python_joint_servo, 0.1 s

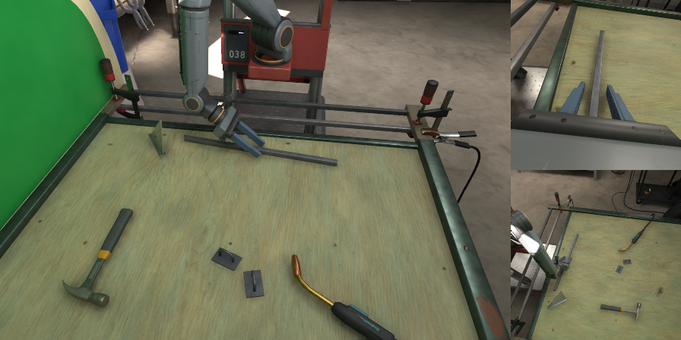R joints 34 39 134 58 55 8, 502 -3 19, 8 78 -62, 99 -11 0, 52. Torso joints 217. Camera 1440 112 793, -73 -10 -68, -14 99 0
arm.servo_j([0.594, 0.672, 2.345, 1.004, 0.967, 0.136])
arm.gripper.move(0.052)
torso.move(0.217)

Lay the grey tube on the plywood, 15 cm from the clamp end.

arm.servo_j([0.595, 0.672, 2.347, 1.007, 0.966, 0.135])
arm.gripper.move(0.012)
